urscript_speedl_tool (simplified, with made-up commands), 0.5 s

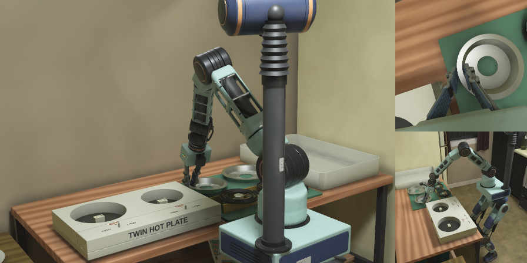R -49 697 2001, -17 90 39, 88 -4 48, 16. Base. Camera 741, -1 24 97, 100 3 0

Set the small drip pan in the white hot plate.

speedl(in_tool([0.026, 0.010, -0.058, -0.19, 0.00, -0.09]), a=5)
rq_move(255)
set_base([0.000, 0.000, 0.000])
